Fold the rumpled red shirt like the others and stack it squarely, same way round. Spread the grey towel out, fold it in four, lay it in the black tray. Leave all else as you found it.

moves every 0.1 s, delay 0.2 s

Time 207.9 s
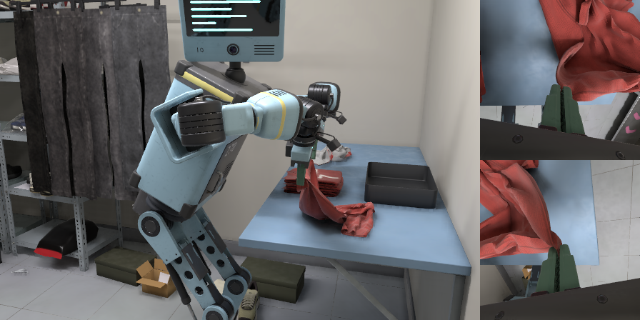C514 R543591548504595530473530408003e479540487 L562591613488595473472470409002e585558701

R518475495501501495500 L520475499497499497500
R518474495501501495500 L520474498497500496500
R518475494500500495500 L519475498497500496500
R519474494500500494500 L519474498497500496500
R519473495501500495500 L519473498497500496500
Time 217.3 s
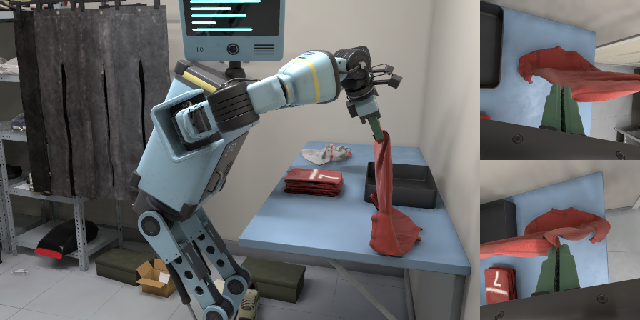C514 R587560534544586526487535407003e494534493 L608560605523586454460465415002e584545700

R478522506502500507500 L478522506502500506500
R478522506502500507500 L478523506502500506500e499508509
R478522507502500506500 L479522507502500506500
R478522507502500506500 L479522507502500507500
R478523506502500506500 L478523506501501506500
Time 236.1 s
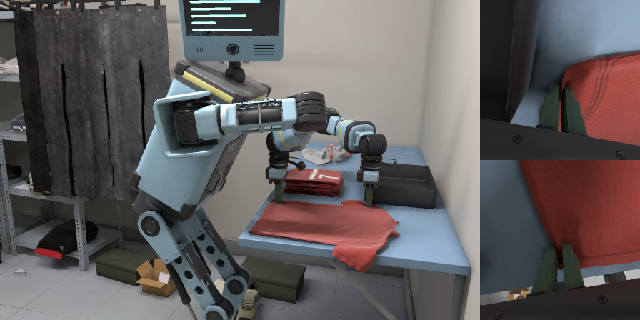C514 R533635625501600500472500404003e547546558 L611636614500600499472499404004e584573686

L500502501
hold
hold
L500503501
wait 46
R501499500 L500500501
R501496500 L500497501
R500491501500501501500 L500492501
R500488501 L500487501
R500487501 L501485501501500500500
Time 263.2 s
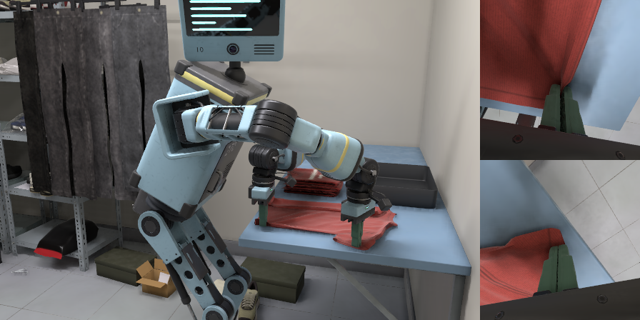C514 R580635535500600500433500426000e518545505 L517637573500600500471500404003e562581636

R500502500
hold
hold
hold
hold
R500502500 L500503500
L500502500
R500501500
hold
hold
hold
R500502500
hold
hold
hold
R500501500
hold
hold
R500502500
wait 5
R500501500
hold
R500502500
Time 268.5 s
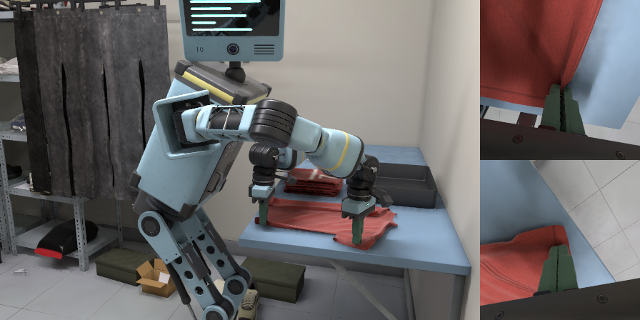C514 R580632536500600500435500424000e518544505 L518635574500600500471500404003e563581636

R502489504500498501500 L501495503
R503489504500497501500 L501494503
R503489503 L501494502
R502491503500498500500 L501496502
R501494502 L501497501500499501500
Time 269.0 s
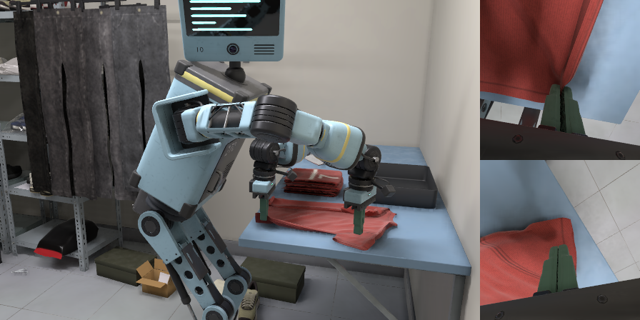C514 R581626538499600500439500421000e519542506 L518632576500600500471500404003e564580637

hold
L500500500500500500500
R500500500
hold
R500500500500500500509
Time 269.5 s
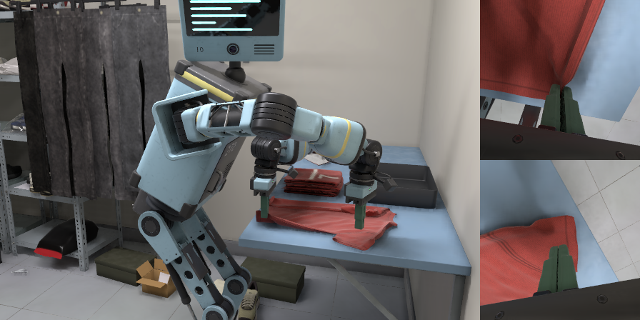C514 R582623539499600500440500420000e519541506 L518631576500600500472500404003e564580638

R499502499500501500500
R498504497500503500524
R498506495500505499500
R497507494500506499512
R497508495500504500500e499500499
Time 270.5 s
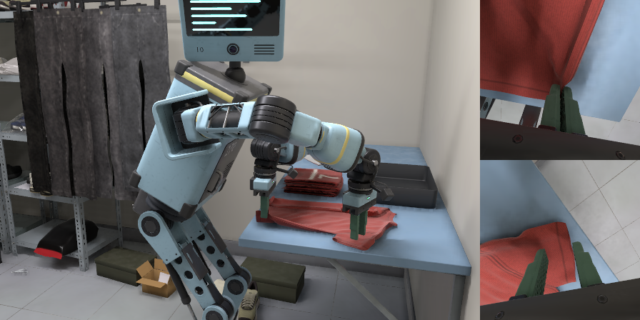C514 R581630536500600500434500425034e518543505 L518631576500600500472500404003e564580638

R500509500
R500506500
R500503500
hold
hold
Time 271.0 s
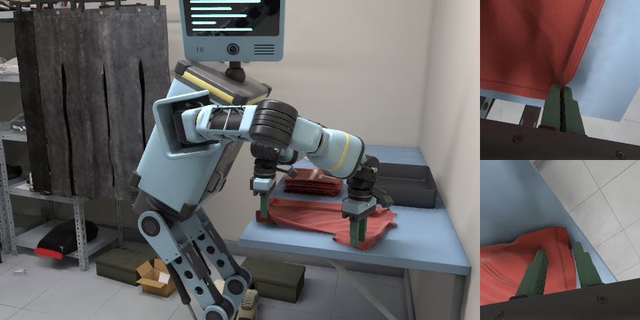C514 R581634536500600500434500425034e519545505 L518631576500600500472500404003e564580638

hold
R500502500
R500503500
R500503500
R500502500
R500502500
R500502500
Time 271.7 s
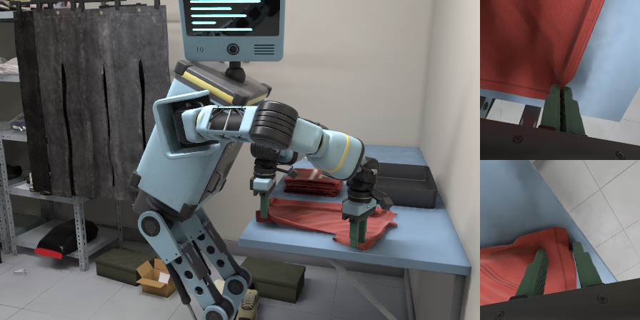C514 R581635536500600500434500425034e519546505 L518631576500600500472500404003e564580638

R500502500
R500502500
R500503500
R499503500500500500493
L500500500
hold
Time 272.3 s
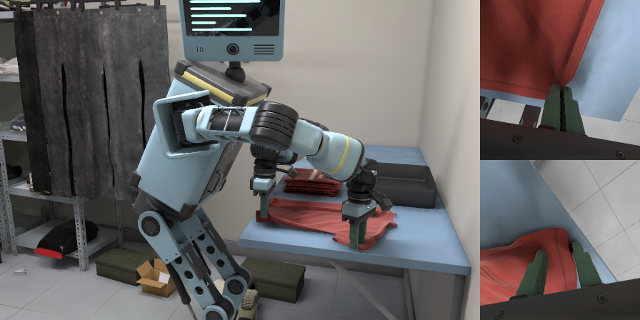C514 R581635536501600500434500425033e519546505 L518631576500600500472500404003e564580638

R500504499
R500504499500500501493
R499503499
hold
R499504499
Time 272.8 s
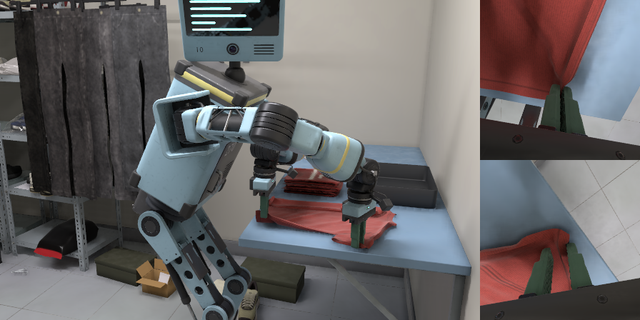C514 R581636536500600501434501425020e519547505 L518631576500600500472500404003e564580638

R499504499499500500493
hold
hold
hold
R498504499500500501495
hold
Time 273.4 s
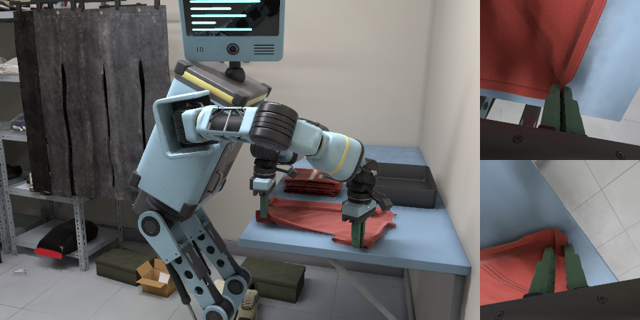C514 R581636537501600500434501425014e519547505 L518631576500600500472500404003e564580638

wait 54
R500500501 L501500501
R501495504499499501500 L501499502
R503488508499497501495 L501498503499500500500
R505483511500496501500 L501498504
R505482512500496500500 L502498505498500500500
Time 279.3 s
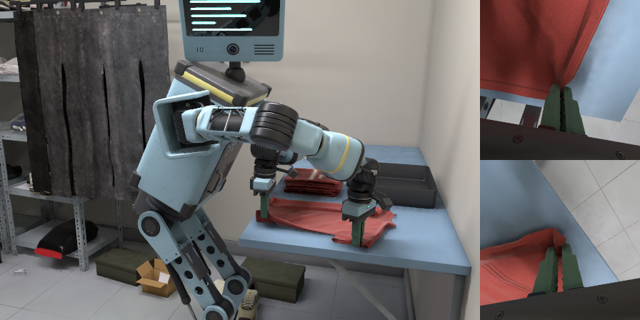C514 R581634538500600500435500424006e520545506 L519631577500600500472500404003e565580639

R505483512500496500500 L502498505
R505484514500495501500 L501498505499501501500
R505484515499494501500 L502498505498500501500
R505485515498494500500 L502497506
R505485516497494500500e509489512 L502496507498500501500
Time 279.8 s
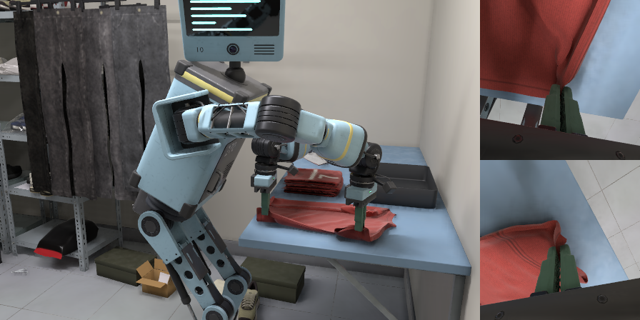C514 R584625545499600500442499419004e523542510 L519629579499600497471497404003e567580642

R505485516496493500500e510488514 L502495507497500501500
R506486517495493500500e511490516 L502495507497500501500
R506487518494493500500e512490518 L502495507497500501500
R505489517494492501500e512490519 L502496508496500501500
R506491517494492500500 L502497507496500501500
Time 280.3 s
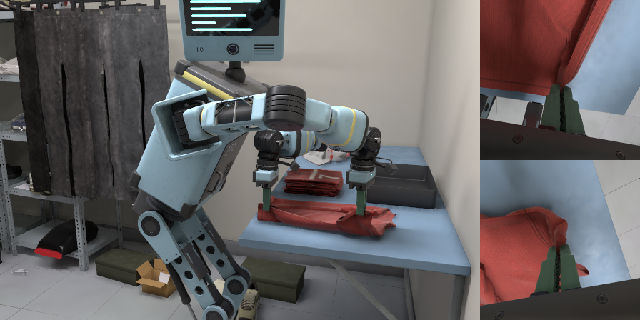C514 R587617553500600492452493412004e528536517 L520627583497600492472492404003e571580647

R506495517494493500500 L502499507496500501500
R506499517494493500500 L502500507496500501500
R506499518495492499500 L502499508496500501500
R505500518495492499500 L503500508496500502500
R505500517495493499500 L502500507495500502500
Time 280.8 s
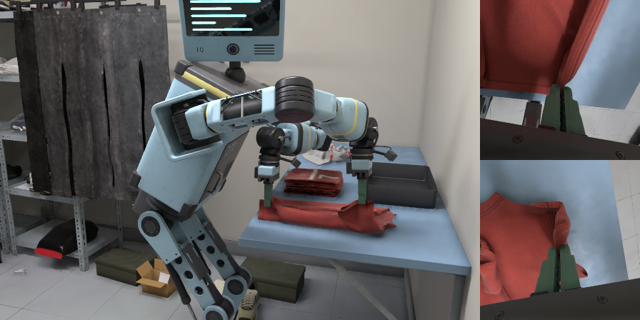C514 R590613563501598481465482408004e534533528 L522626587496599484472484405003e574581654

R506501517494493499500 L502501507495500501500
R506501517494493499500 L503501507495500501500
R505501517494494499500e509497523 L502501508495500502500
R505501516494494499500 L502500507494500502500
R505503516494494498500 L502501507494500502500
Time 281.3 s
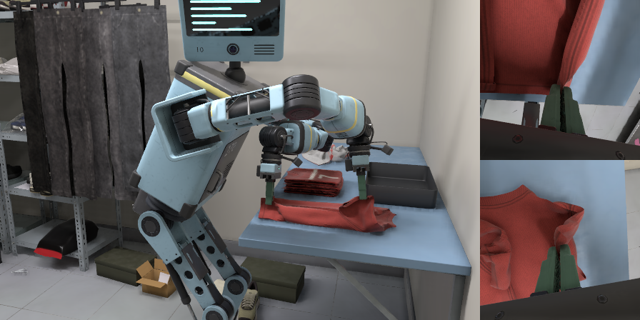C514 R593614572506596471478473406004e540533539 L523626591493597475472474407003e577584664

R505506516494494498500 L503503507494500502500
R505507515493494498500 L503503507494500502500e504505520
R505509515493494498500 L502504507494500502500e503505521
R504511515493495498500 L502505507493500502500e500508522
R505511514493495497500 L502505507493500502500
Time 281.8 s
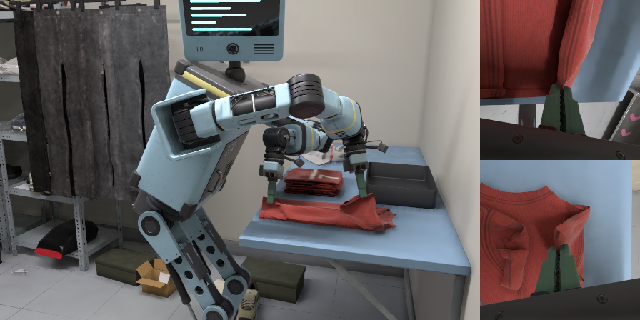C514 R595617581513591461487462408004e544535550 L524627595489593464474463411003e579587675

R504514513493496497500 L502506506493500502500
R504513512493496497500 L501506505492500502500
R503514511493496497500e505517517 L501507505492500502500
R502514510493497496500e505522513 L502508505493500502500
R502512508494498496500e504521510 L502507504494500502500
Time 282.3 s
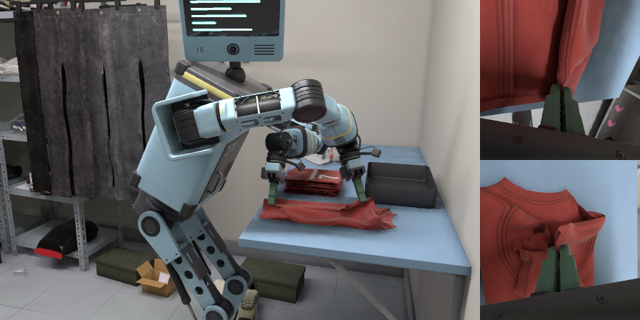C514 R598623588521584450493451413004e547541562 L525630598486586452475450417003e577593688

R501510506495499497500e502515508 L501505503495500501500
Re501508504
hold
hold
R500501500 L500501500
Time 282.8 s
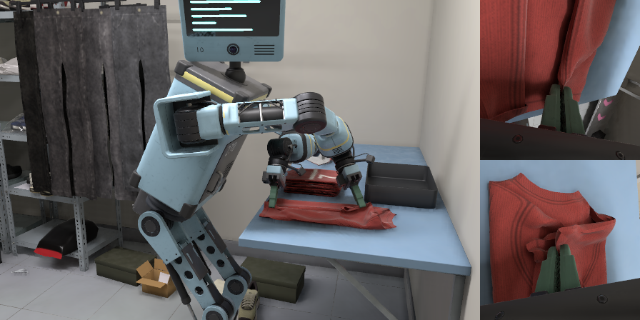C514 R599628591526578444492444418004e548548565 L526633600484582445477442422003e576596695

hold
hold
R501500501
R502499503499500500500e501507502
R502499504498500500500e501510502
R503499505498500500500e501509505
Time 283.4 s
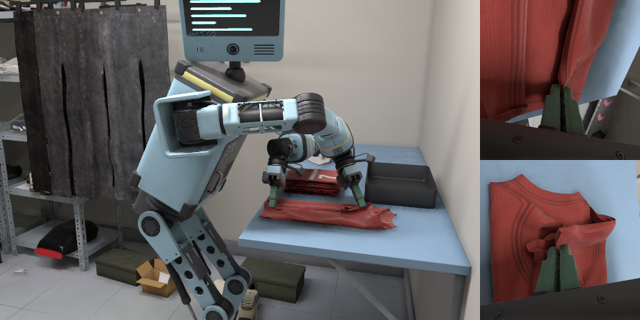C514 R599628592526578443492443418004e548549566 L525633600484582445477442422003e575596695

R503498505498500500500
R502499504
R502499503499500500500
R502500503499500500500
hold
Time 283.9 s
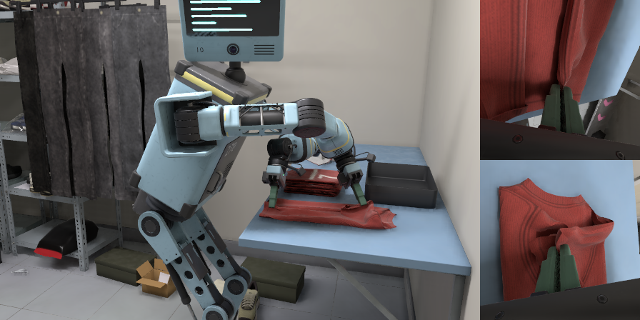C514 R600628594526577441492441420004e548552568 L526633600484582445477442422003e576596695

R500500500
hold
hold
hold
R500500500500500500515 L500500500500500500515
hold
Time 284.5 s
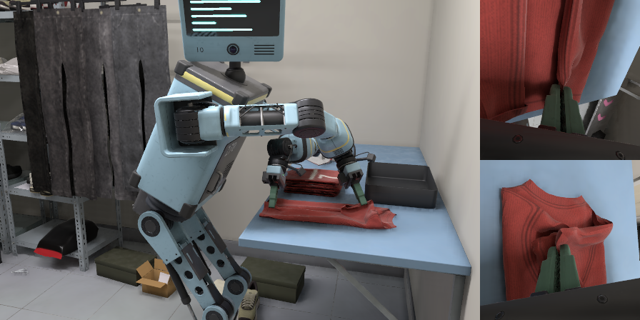C514 R600628594526576441492441420004e548552569 L526633600484582445477442422003e576596695

hold
hold
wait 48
R499494505501500500500 L501495503501500500500
R497488511502500500506 L502489507502500500506
R496482512504499500500 L504482512503501500500
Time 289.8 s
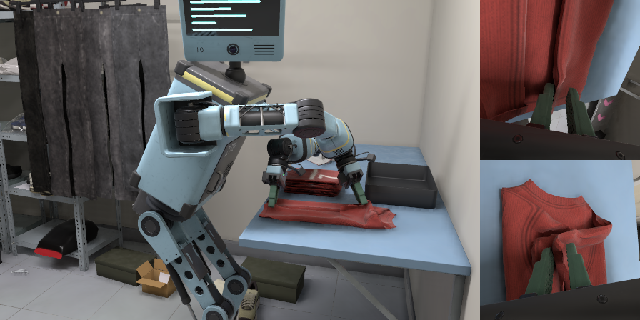C514 R600627594526576441492441420019e548551569 L525633600484582445477443421018e576595695

R496478509505499501510 L505479515504501499510
R497475501508499502500 L508476515507501499500e512472501
R496476493510500503507 L511476515509501499507e513468499
R495476485511500504500 L514476515511502499500
R493477482512500506507 L516477516512503499508
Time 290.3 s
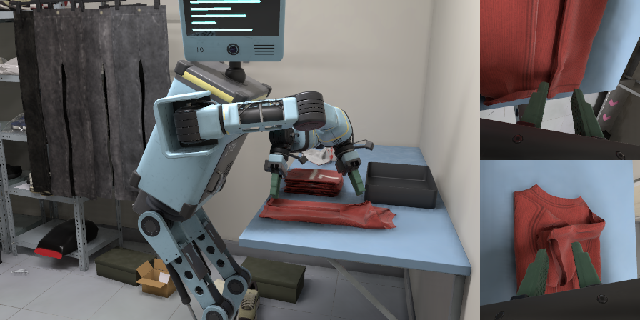C514 R598616598525583450494450414038e547543562 L529622607484587452475450417037e581583696

R493477480513500506500e490485461 L518477515513503499500
R492480479513500506511 L519478515513502498510
R492482478512501506500 L519478515511503497500
R491484479510501506515 L519480514510503497516
R489485480509501506500 L520481515509503497500
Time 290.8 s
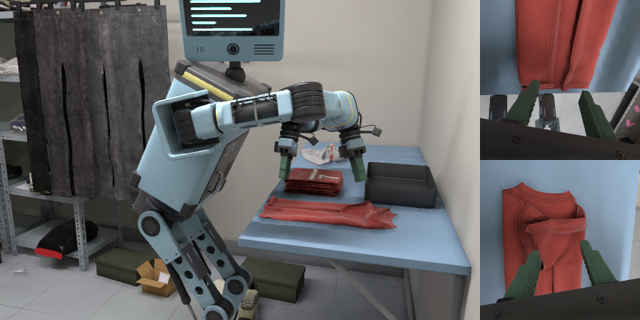C514 R594604588517594471498471404057e541537540 L538609616486595473470470409056e585567696

R486487480509502505517 L520481515509504496517
R484488479509503505500 L521482514508505495500
R482488478509503505517e481497470 L522483514508505495516e500490502
R480489478509503505500 L523484514507506495500e499482506
R479491478508504504509 L523485514507506494509e499479507
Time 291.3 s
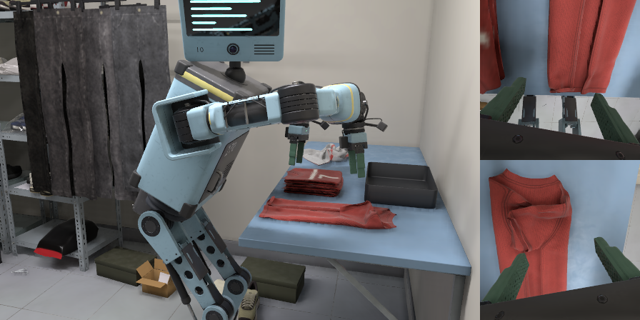C514 R587596576507599488497488401094e532536523 L550598624492599490461487409093e585557699

R481494482506503504500 L519487511505505495500
R486497487504502503500 L514492508504504497500
R493498493502502502500 L508496504502502498500
L503499501
hold
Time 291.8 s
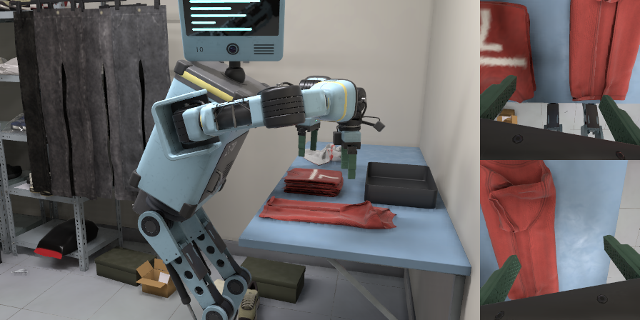C514 R578592567501600500492500400110e524536512 L560592629499600500452500412110e585551701

hold
R503501499500496500496 L506500498500504499497
R506502498500493499489 L514500496500507499500
R509504497500489499500 L523501494499511499491
R512505496500486498492 L529502493499514498485
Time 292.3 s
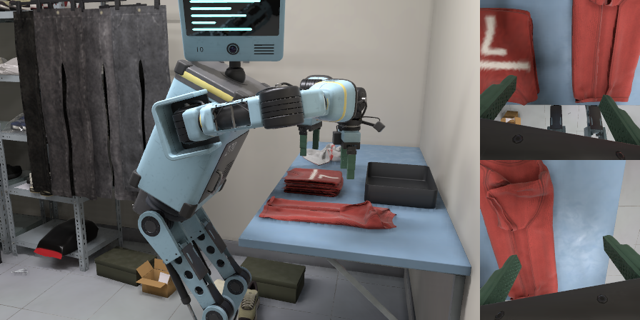C514 R578592566500600500495500400100e524537512 L562592629500600500449500414107e585551701

R513505496500485498500 L530503492499515498500
R512506496500485498493 L529504491498515498492
R512507496500485498500 L529505491498515498500
R512507496500485498492 L529505492499514498493
R512507497500485498500 L528506492499514498500
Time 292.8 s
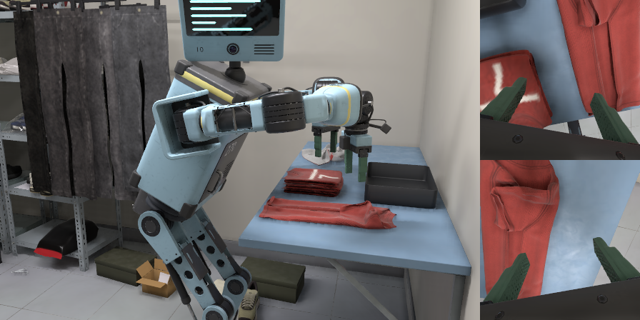C514 R585595564504600501522500402084e526540513 L577593625502600497428500431084e585554701

R511507497501485499493 L527506491498515498492
R511507497501486499500 L526507491498515499500e501501496
R510509497500486499492e502502502 L525507492499515499493
R510509497500485499500e503503503 L525507493499514499500
R511507498501485498496 L524507493498514499495
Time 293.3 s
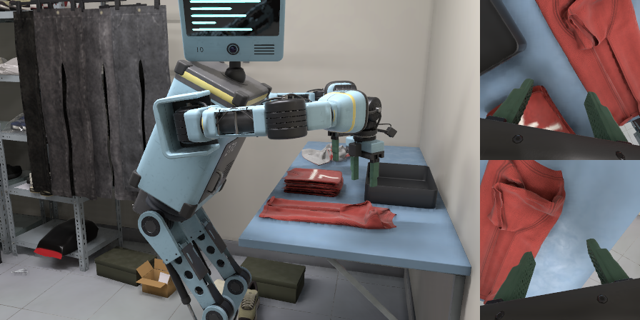C514 R591598563506600503546500411069e527544514 L591597620503600494413500451069e585555699

R509511498501486499500 L523509492498514499500
R510510499500486499496 L523509491499514499495
R510510500500486499500 L522511490499514499500
R510511501501486499496 L521513489498515499496
R510512503501486499500 L519514488498515499500
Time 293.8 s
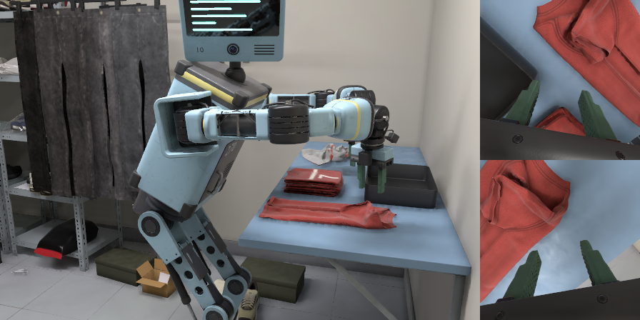C514 R597604562507600506570500429053e529548516 L605601615502600491402500479052e586558694

R510512504501485499497 L518515486499514499495
R510513505501485500500 L518516486499514500500
R510514506501485500496 L517518485499515500496
R510514507501485499500 L516519485498515499500
R509514507501486499500e507506510 L515519485498515499500
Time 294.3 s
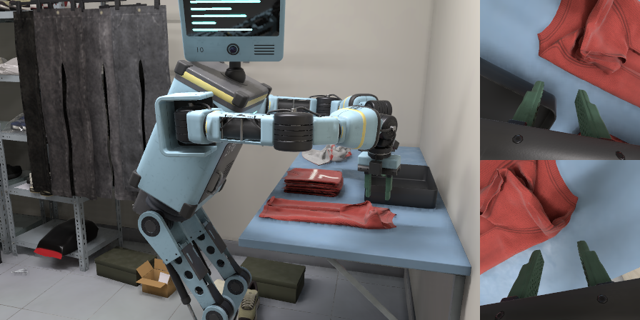C514 R602611564505599510587500451042e533553520 L616610608499599488400500507039e586563684

R507511505501488500500 L512516488499512500500
R506508504500491500500 L508511491500509500500
R503505502 L504505496
R501502501500499499497 L501502499499501500497
R500500499500500499497 L500500500
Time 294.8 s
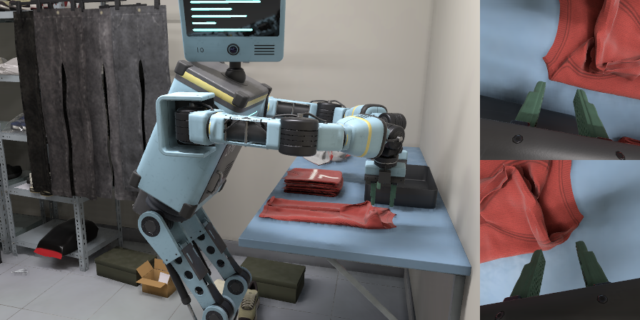C514 R606617567504599513596500472042e536556525 L622618602496599487404500529039e584566675

hold
hold
hold
R501502501501500502500 L501502500501500501500
R502504501501500503500 L501505499501500502500
